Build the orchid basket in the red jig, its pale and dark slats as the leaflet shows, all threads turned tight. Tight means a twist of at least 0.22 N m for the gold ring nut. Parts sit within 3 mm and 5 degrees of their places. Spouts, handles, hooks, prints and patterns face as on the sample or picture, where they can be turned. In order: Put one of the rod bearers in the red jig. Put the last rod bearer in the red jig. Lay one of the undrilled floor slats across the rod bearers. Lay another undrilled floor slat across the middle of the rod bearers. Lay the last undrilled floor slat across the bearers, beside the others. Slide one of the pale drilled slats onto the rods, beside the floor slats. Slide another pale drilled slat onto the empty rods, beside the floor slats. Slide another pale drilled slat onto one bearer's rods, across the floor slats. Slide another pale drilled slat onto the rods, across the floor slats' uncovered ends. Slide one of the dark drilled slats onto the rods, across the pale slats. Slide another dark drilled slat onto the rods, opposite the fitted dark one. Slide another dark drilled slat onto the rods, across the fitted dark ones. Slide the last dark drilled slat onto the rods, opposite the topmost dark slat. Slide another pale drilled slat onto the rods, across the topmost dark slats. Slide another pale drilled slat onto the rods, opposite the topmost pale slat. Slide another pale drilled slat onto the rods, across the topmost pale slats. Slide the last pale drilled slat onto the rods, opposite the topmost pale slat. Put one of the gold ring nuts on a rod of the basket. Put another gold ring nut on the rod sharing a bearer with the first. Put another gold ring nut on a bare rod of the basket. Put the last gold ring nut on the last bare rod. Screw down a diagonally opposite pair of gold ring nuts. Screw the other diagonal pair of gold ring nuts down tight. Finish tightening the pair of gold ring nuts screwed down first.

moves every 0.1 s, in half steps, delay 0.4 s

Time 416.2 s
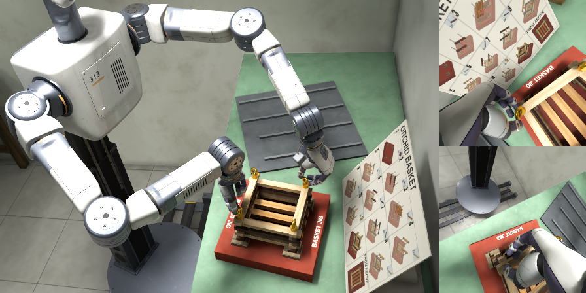C545 R480758445517589457480546587019t516532623i524565626m506566625r490540566l478539559e415702399 L534757467459588522416454529012t515468625i524438626m506445625r490459562l479460556e502672534

L499504497502498501500t500493499i500505499r500500499
L496506495501484503500t500498500i500502500
Rt494477501 L494510494501464503500t500501500i500499500m500499500r500500501
L493504496501446503500t500503500i500497500m500497500r500500501
L491496499502432504500t501504500i500495500m500495500
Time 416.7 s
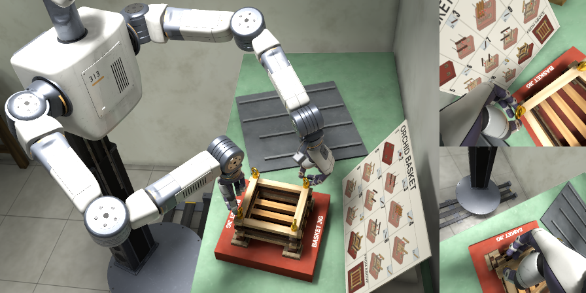C545 R480758446517589457480545587022t515529624i524565626m506566625r490540566l478539559e415703399 L534757467459589522416454529012t515468625i524437626m506445625r490459561l478459555e502672535

L492484502502414501500
L495474504502398501500
L497470505503390499500m500497500l500500501
L494474503502386501500t500499499i500502499r500500502l500501502
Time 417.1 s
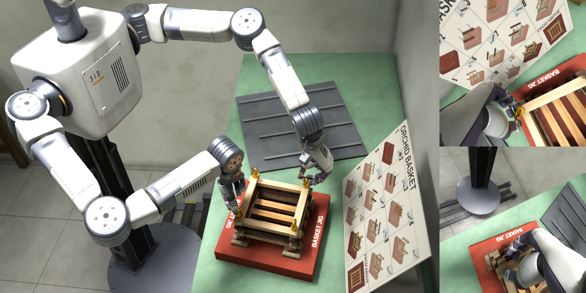C545 R480758446516589457480545587023t515528624i524565626m506566625r490540566l478539559e415703399 L534757467455588513412454511014t514469625i524437626m506444625r490459561l478459555e502672534

Rt495477501 L491486499502386501500i500503499r500501503l501502503e498482496
L492494498500386500500t500498499i500503499l501501503
L491502495503386499500i500502500m500499501r500501503l500500502
Rt496478500 L492502493503388499500l500500502
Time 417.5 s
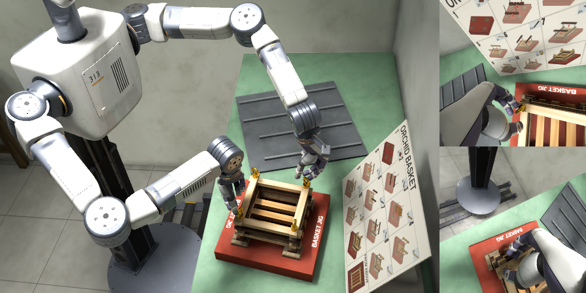C545 R480758446517589457480545587023t514528624i524565626m506566625r490540566l478539559e415703399 L532753467454588488419453464021t515472625i524432626m506440625r491459561l478459555e502669535

L493502492502388501500i500501500
L493502492500386500500
L494504490500386500500
L495502488502386501500
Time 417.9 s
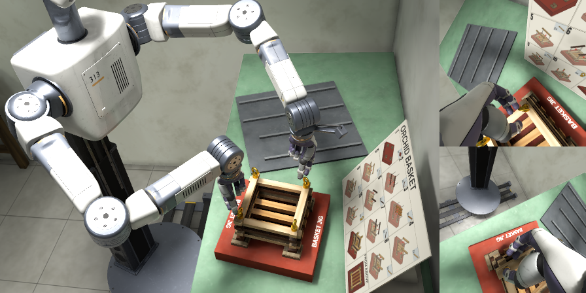C545 R480758446517589457480545587023t514527625i524565626m506566625r490540566l478539559e415703399 L531750467479588458475453415019t515470624i524436625m506437625r491460564l479461558e502666535

Rt496478501 L498502487502386501500e496496486
L499504486502388501500
L501518487501394498500
L502534489501406498500
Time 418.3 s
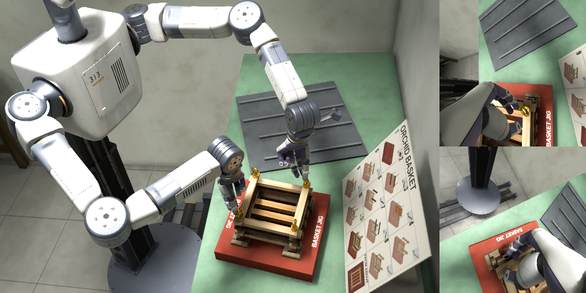C545 R480758446517589457480545587023t515528624i524565626m506566625r490540566l478539559e415703399 L530751465514588455540453421018t515470624i524436625m506437626r491460566l479461560e502667534

L501540494500444500500
L502536497500484500500
Rt497478501 L501524498500506500500
Lt500497500
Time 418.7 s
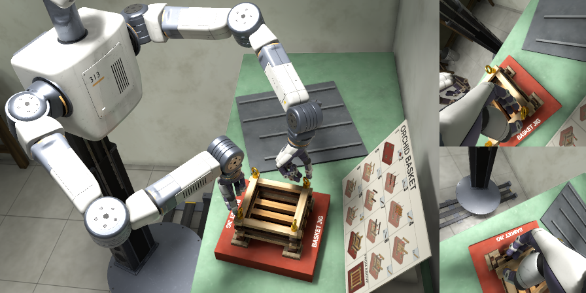C545 R480758446517589457480545587023t515527624i524565626m506566625r490540566l478539559e415703399 L531751464540589477583454469018t515470624i524436625m506437625r491460566l479461560e501667531

Lt500494499
hold
Lt500493499
Rt495479501 L498502496502508501500t500496499i500505500m500505500
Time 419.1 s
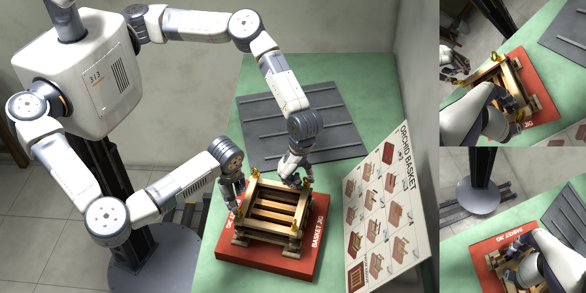C545 R480758446517589457480545587023t515527624i524565626m506566625r490540566l478539559e415703399 L531758464545588487588454488022t515474625i524436625m506437626r491460566l479461560e501671530

L498502499502522501500
L498500499499534502500i500501500m500501500
L497500501499540502500t500489498i499501499m500501499l500500499
L497502501500542500500t500480495i499505498m500504497r499500498l500500498
L497502498500542500500t501472491i498509496m500509495r500500497l501500497
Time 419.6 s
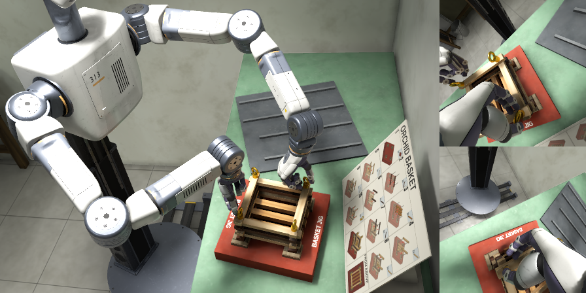C545 R480758446517589457480545587024t515527624i524565626m506566625r490540566l478539559e415703399 L531758464544588486587454485020t516474625i524439626m506439626r491460566l479461560e501671530

L496502500502542501500t500472490i499510496r500500497
L496502500502542501500i498511496m500505498r500500497l501499497
R505500487t493481501 L494502499502542501500t496481493i499510497r500500497
Rt493483501 L492502498500542500500t495486495i498509497r500500497l500500498
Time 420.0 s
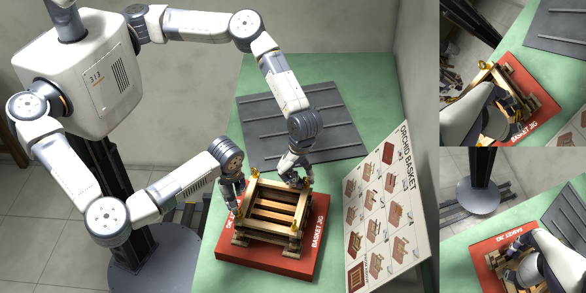C545 R480758446517589457480545587024t516527624i524565626m506566625r490540566l478539559e415703399 L531758465540588474581453464016t518473625i523440625m506443624r490460565l479461558e501671531

Rt492484501 L492502498500542500500t494486495i499509497m500500501r500500497l500500498
Rt492485500 L492504498500542500500t494485495m500501501l500500498
Rt491486500 L492504498500542500500t493484494r500499498l500499498
R499502497500500500500 L499500495500490500500t493486495l500499498
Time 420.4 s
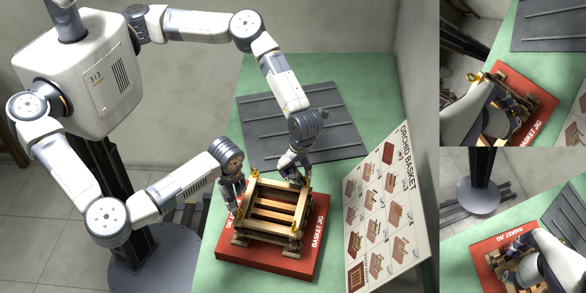C545 R480758445516589457480546587026t517524625i524565626m506566625r490540566l478539559e415703399 L532758465531589466569454444000t521461622i523444624m506451620r490460561l479460555e501671531

Rt490487500 L497500494t492487495i499506498r499499498
R500500496t491488499 Lt491493498i499504499m500499501r499499499l500499499
Rt492491499 Lt491492497m500501500r499498500l500499500
Rt493492499 Lt491490496i498506498m500502499r500498500
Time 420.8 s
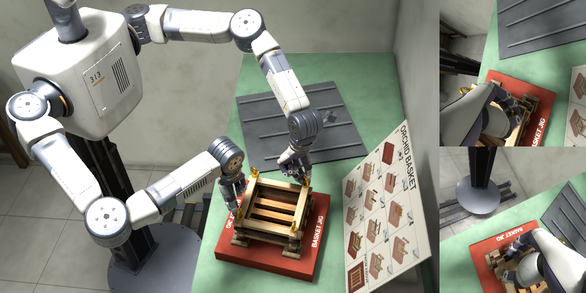C545 R480758445516589457480546587026t517525626i524565626m506566625r490540566l478539559e415703399 L532758466523588459555454431000t521460622i523447623m506452620r491460558l479460553e501672532

Rt494493500 Lt497485494m500501501
Rt494484499i500509500m500508500 Lt497487495i499504498m500500501
R501500494t494483499 Lt496499499i500496500m500491503r500501502l500500501
R500500496t495483498 L498500496t494515501i501485501m501482504r500502507l501502505
Lt494522502i501482501m501480504r500501505l501502507
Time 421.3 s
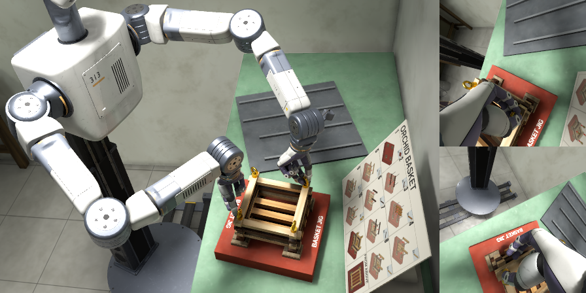C545 R480758446516589457480545587028t514523625i524565626m506566625r490540566l478539559e415703399 L532758465527588462563454437000t520459623i523447624m506451620r490458557l478458552e501672532

R501498494t496484499 Lt494523502i500483501m501477504
R501500494 L499500497t494518500i500492500m500484502r500500502l500501504
R500500496t497484500 Lt495511500m500494501r500500502l500500501
Rt499484501 Lt499501500r500500502l500500501
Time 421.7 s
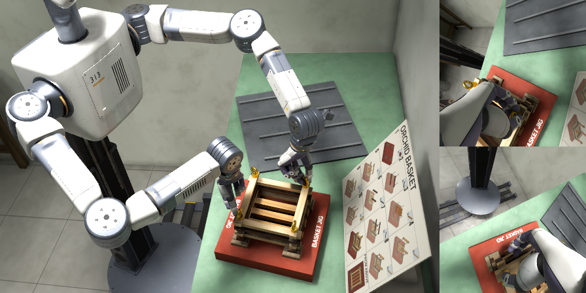C545 R479759446516589457480545587038t513521624i524574626m506574625r490540566l478539559e415703399 L532758465527588462563454437009t520465623i524437625m506443622r490459561l479460555e501672532

R501500494 Lt501496500m500502500r500500502
R501500494t501487501
R500500496t501488500 Lr500501501
Rt502489500
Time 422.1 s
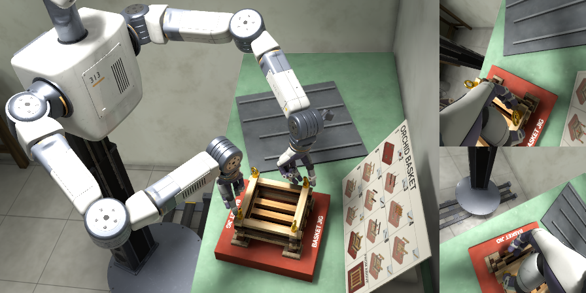C545 R479759447516589458480545587040t511519623i524574626m506574625r490540566l478539559e415703399 L532758465527588462562454437047t513486624i524426625m506424625r490459564l479461559e502672532

R500502496t502490500
Rt503490500
Rt503491500
hold
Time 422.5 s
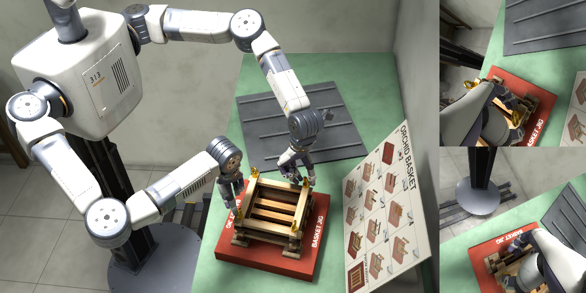C545 R479759447516589458480545587042t512517624i524574626m506574625r490540566l478539559e415704399 L532758465527588462562454437041t514482624i524426625m506426625r490459566l479461560e502672532

Rt499499501
Rt499508501
Rt499510500
Rt500509500
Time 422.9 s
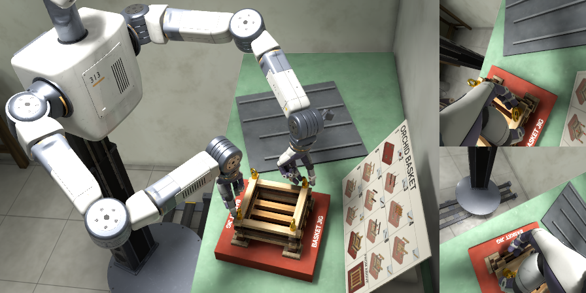C545 R479759447516589457480546587049t516510624i524574626m506574625r490540566l478539559e415704399 L532758465527588462562454437041t514482624i524426625m506426625r490460566l479461560e502672532

Rt499508499
R499494502t499507499 L500494500
R502486501t498505499 L502486501
R502476501 L502476501
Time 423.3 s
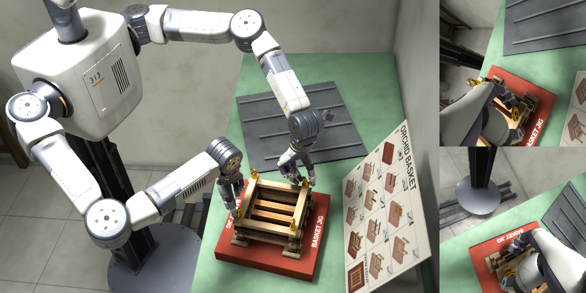C545 R479759446516589457480546587045t516514625i524574626m506574625r490540566l478539559e415704399 L532758465527588462562454437041t514482624i524426625m506426625r490460566l479461560e502672532

R500468500t498501500 L500468500
R500464500t498500500 L498464499
R501464498t500502501i500495500m500496500 L498464499t501497501i500502501m500504500
R508470486t501504501i500493500m500489500 L496476500t501489501i500511501m500511500
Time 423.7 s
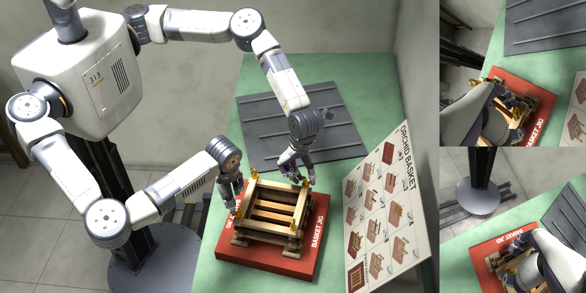C545 R479758447516589457480546587037t516522624i524574626m506574625r490540566l478539559e415703399 L532756465527588462562454437041t514482624i524426625m506426625r490460566l479461560e502671532

R519476472499500497500i500493500m500495500 L493490500t500489500
R519488472t500505500i500493500m500494500 L493500500t500494499i499503499m500503499
R511496485t500503499i500497499m500498499 Lt500498500i500503500m500502500
Rt501512497i499493498m500493498r500500499l501500499 Lt501494499i500505499m500503499l500500499
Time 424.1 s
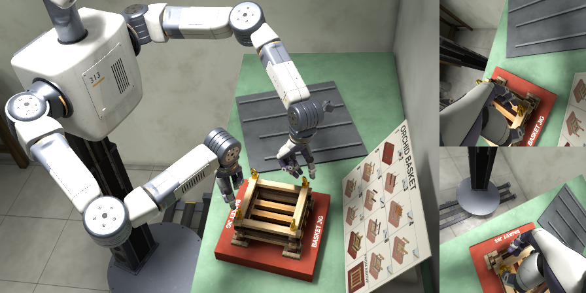C545 R479752447516589457480546587036t514522624i524573626m506573625r490540566l478539559e415700398 L532750465527588462562454437040t515481624i524426625m506426625r490460566l479461560e502667534

Rt500503499i500497499m500498499r500500501l501500500 L500500500t501486496i499510498m500508498r500500497l500500497
Rt501510498i499494499m500496499r500500499l501501499 Lt500499500i500500499m500501500r500500501l500501500
Rt501515495i499492498m500493497r500500497l500500497 L498500499500490500500i500497501m500498501r500500501
Rt499497501i500503501m500502501r500500501l500500501 L500502496500464500500l500500502
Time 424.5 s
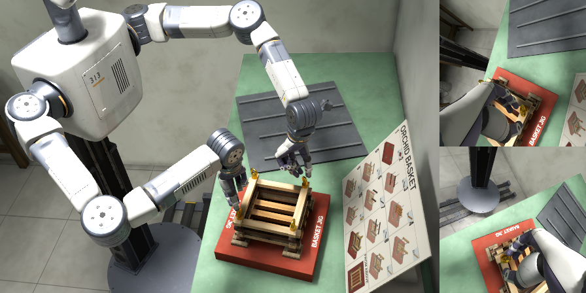C545 R482749442517589457481546587021t515528624i524564625m506564625r490540566l478539559e415698397 L531749465527588462562454437022t515472624i524435626m506435625r490460566l479461560e502666534

Rr500500502 L500502493500442500500
Rr500500502l500500502 L500502493500430500500
L500502493500426500500l501500500
L500502493500426500500
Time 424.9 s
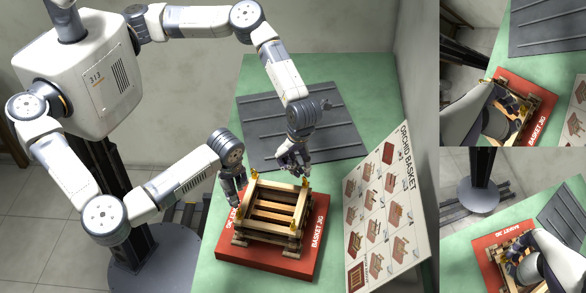C545 R482749442517588457481546587000t516542621i522556623m506558623r490540564l479539557e416698397 L531749465529588463565454440016t515468624i524438625m506437625r490460566l478461559e502666534

L500502493500426500500
L501502494500428500500
L503506495500438500500
L502516497500462500500
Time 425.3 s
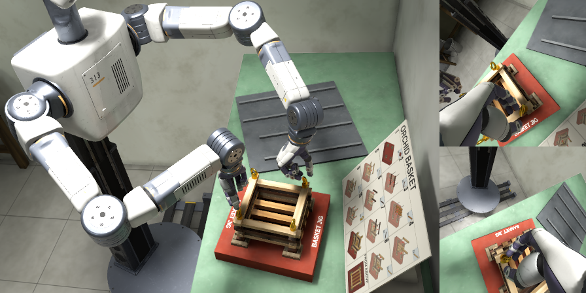C545 R482749442517588457481546587017t515531624i523563625m506563625r490540566l479539560e416698397 L531749464542588480585454475018t515469624i523437626m506437625r490460566l479461560e502667533

L501526498
L500534500e497512489
L500534500e496510491
L500526500e499512495
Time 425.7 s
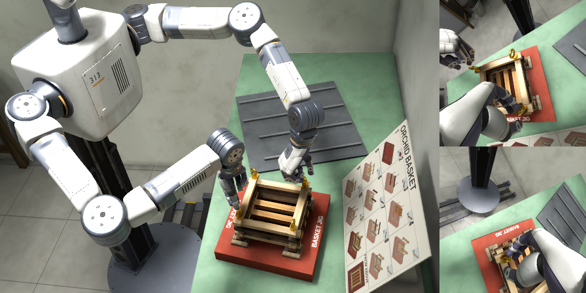C545 R482749442517588457481546587018t515531624i523563625m506563625r490540566l479539560e416698397 L532750464547588500588454514018t515469624i523437626m506437625r490460566l479461560e502666532

L498518499
hold
hold
hold
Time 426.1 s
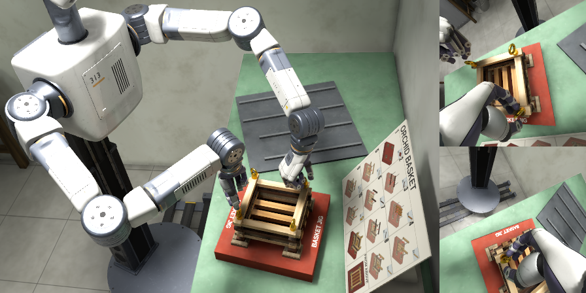C545 R482749442517588457481546587018t515531624i523563625m506563625r490540566l479539560e416698397 L532756464547588502587454517018t515469624i523437626m506437625r490460566l479461560e501669531

L500500500500502500500t500497500i500505500m500503500
L499500502500522500500t500495500m500505500
L500500504500548500500m500505500
L499500506500566500500t500495498i500504498m500502499
L498502508500570500500t501486495i499507497m500504497r500500497l500500498
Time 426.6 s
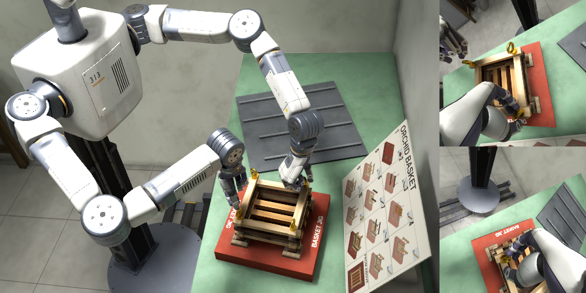C545 R482749442517588457481546587018t515531624i523563625m506563625r490540566l479539560e416698397 L532758464547588502587454516018t515469624i523437626m506437625r490460566l479461560e501671530

L500502507500572500500t501480492i498510496m499506496
L500502507500572500500t500477491i498511496m499506497r500500497l501500497
L500502507500572500500t500477491i498512496m500504498r500500497
L500502507498570499500r500500497l501499497
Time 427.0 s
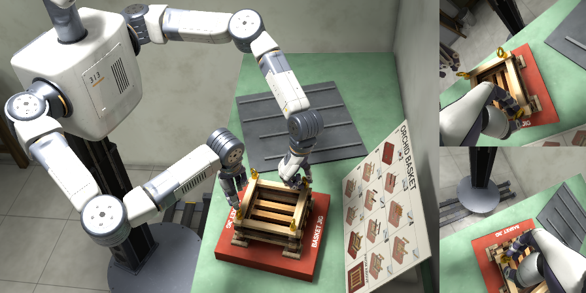C545 R482749442518588457481546587018t515531624i523563625m506563625r490540566l479539560e416698397 L531758464546588489588454494012t516468625i524440626m506442625r490460566l479461560e501671531

L501502505498558499500r500500497
L501502503499542497500
L501504503501530498500t498478491r500500497l500500498
L501504503501526498500t497479492i499512496l500500498
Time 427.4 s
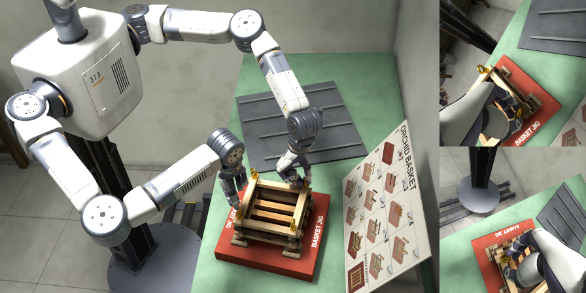C545 R482749442517588457481546587018t515531624i523563625m506563625r490540566l479539560e416698397 L531758465535589469576454453008t517467624i523440625m506448621r490460563l479461557e502672532

L500500500500496500500
Lt496479492m500500501r500499498l500499498
L500500500498488499500
L500500500
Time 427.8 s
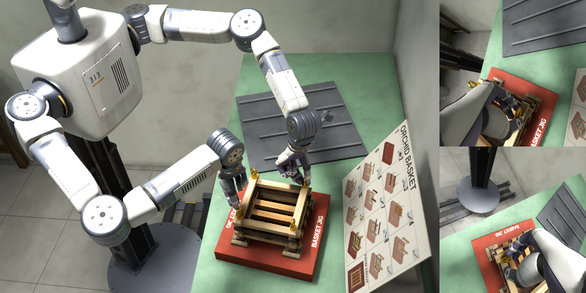C545 R482749442517588457481546587018t515531624i523563625m506563625r490540566l479539560e416698397 L531757465524588460558454432008t519467624i523440626m506448621r490460560l479460554e502672533

Lt496479492r499499499l500499499
L499502502499504497500
L499502502499516497500
L499504502498530496500t496478491i498513495m500501499r500498500
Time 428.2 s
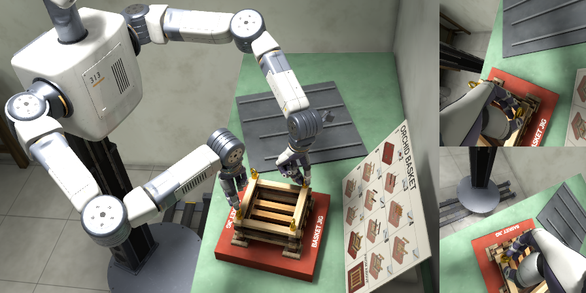C545 R482749442517589457481546587018t515531624i523563625m506563625r490540566l479539560e416698397 L531757465524589461559455434008t518467624i524440626m506448621r491459557l479459552e502672533

L501504503498538496500
L501504503498540499500
L501502503498540499500
L501502503498540499500
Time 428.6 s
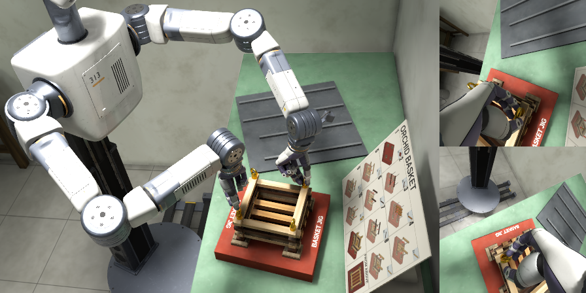C545 R482749442517588457481546587018t515531624i523563625m506563625r490540566l479539560e416698397 L531757465523589459555454431008t518467624i524440626m506448622r490459556l478458551e502672533

L501502503498542499500
L501502503500542500500
L502504501500540500500
L502504501498540499500
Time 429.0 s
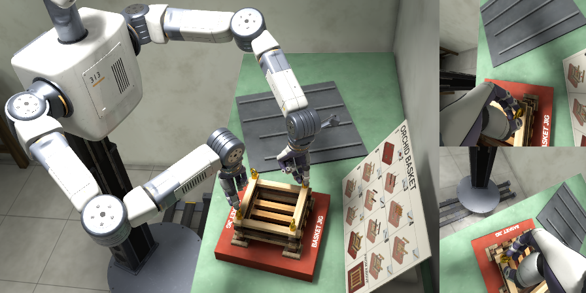C545 R482749442517588457481546587018t515531624i523563625m506563625r490540566l479539560e416698397 L531758466512588454536453419007t516467624i524440625m506449621r490457556l478458551e502672534

L502502501498540499500
L502502501498542499500
R500500500 L503504502498542499500t494477491i499512496
L503504502498540499500
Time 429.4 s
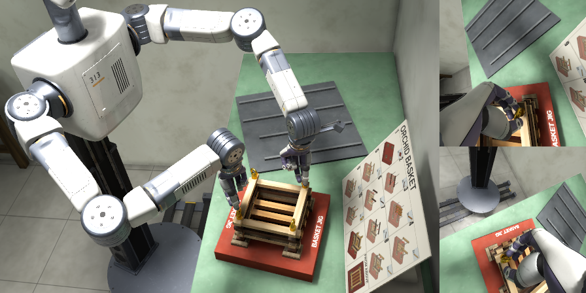C545 R482749442517588457481546587018t515531624i523563625m506563625r490540566l479539560e416698397 L531758466501588453516454413008t518467624i523440625m506449621r490457556l478458551e502672534

L503504502498530499500t491477491
L502504501498522499500
L502504501498516499500
L502504501498516499500t490476490
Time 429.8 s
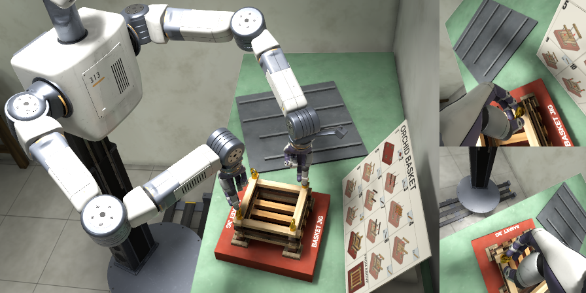C545 R482749442518588457481546587018t515531624i523563625m506563625r490540566l479539560e416698397 L531758466488588455490454412008t520467624i523439625m506449621r490457556l478458551e502672534

L502504501498514499500
L500500500500498500500
hold
hold
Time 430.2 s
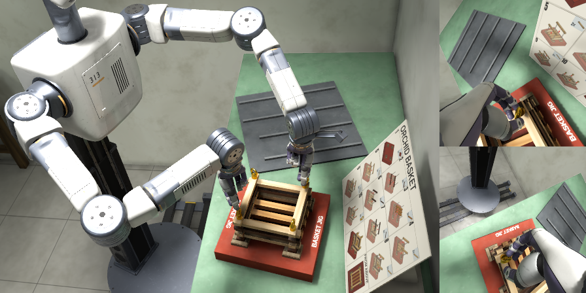C545 R482749442518588457481546587018t515531624i523563625m506563625r490540566l479539560e416698397 L531758467482588457479454414009t520468625i524439626m506449621r490457556l478458551e502672535

Lt489477490i499512496
hold
R499500502500492500500
R498500499500458500500
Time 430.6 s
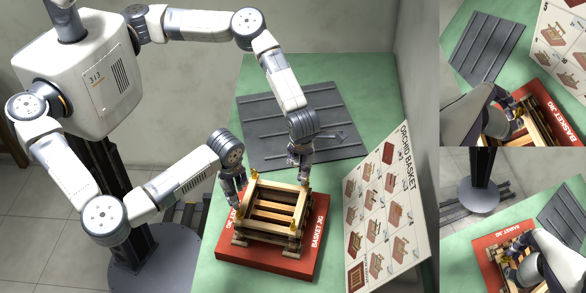C545 R482749442517589457481546587018t515531624i523563625m506563625r490540566l479539560e416698397 L531757466482589457480454414009t520468624i524439626m506449621r490457556l478458551e502672534

R497500498500418500500
R496500495498392499500
R497500494500386500500
R500502493500384500500
R501502494500384500500
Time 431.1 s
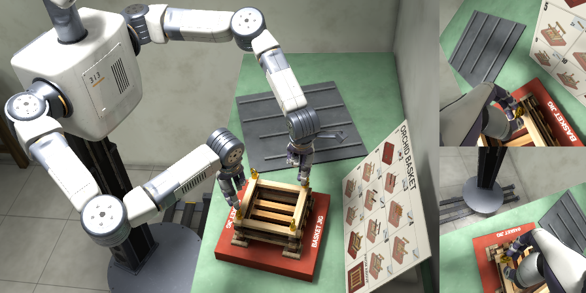C545 R482749443522588459472546584018t515531624i523563625m506563625r490540566l479539560e416698397 L531757466482589457480454414009t519467624i524438626m506449621r490457556l478458551e502672534

R503500495500384500500
R504500493500384500500
R507500492500386500500
R507502495500386500500
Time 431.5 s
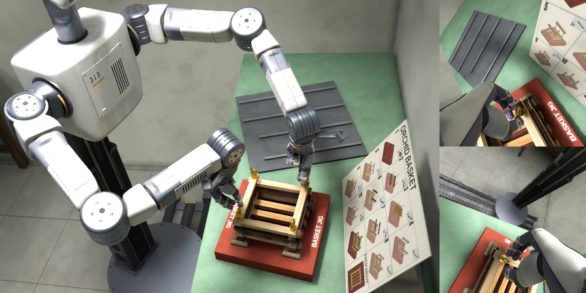C545 R482749442546588488419547536018t515531624i523563625m506563625r490540566l479539560e416695396 L531757466482589457480454414009t519467624i524438626m506449621r490457556l478458551e502672534

R509502496500384500500
R511500497500382500500
R511500497500384500500
R510500499498384499500
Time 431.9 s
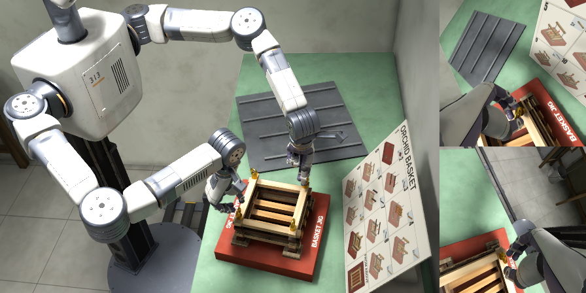C545 R482749442543588520415547477018t515531624i523563625m506563625r490540566l479539560e417691396 L531757466482589457480454414009t519467624i524439626m506449621r490457556l478458551e502672534

R511502502500386500500
R511500502500384500500
R511500504500384500500
R510500506501382498500
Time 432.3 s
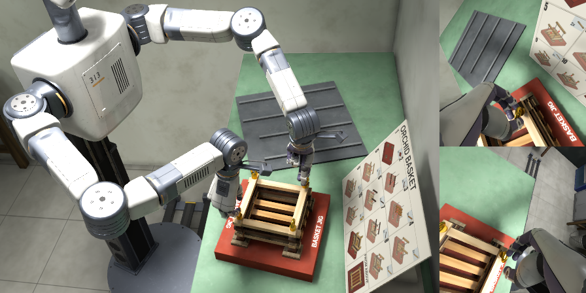C545 R483749442512588546463547420018t515531624i523563625m506563625r490540566l479539560e419687396 L531757466482589457480454414009t519467624i524439626m506449621r490457556l478458551e502672534

R509500508501384498500
R507504508501392498500
R503512506498428499500
R501522503498468499500
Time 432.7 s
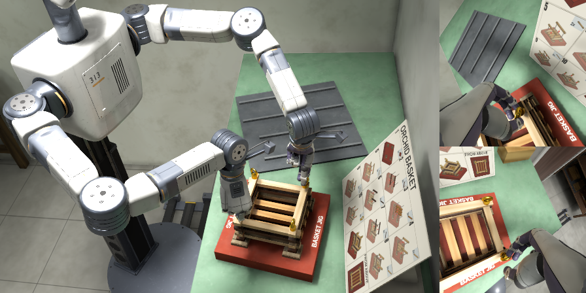C545 R484749442477588542529547417018t515531624i523563625m506563625r490540566l479539560e420683396 L531757466482589457480454414009t519467624i524439626m506449621r490457556l478458551e502672534

R500532500
R500534500
R499530502
R500522500500500500500
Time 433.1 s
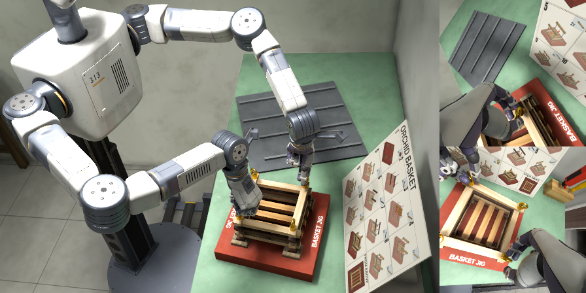C545 R484751443458588521572547448018t515531624i523563625m506563625r490540566l479539560e420682396 L531757466482589457480454414009t519467624i524439626m506449621r490457556l478458551e502672534

R502512501
hold
hold
hold
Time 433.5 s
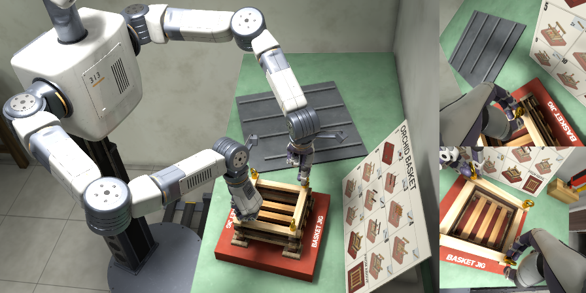C545 R484757443458588521572547449018t515531624i523563625m506563625r490540566l479539560e420685397 L531757466482589457480454414009t519467624i524439626m506449621r490457556l478458551e502672534

R498500499500510500500t500504500i500495500m500495500
R499500497500530500500
R500500496500544500500t500504500i500495500m500501500
R498500496500552500500t501505499i500497499m500496498
R498500496500552500500t502508498m500495498r500501498l500500498
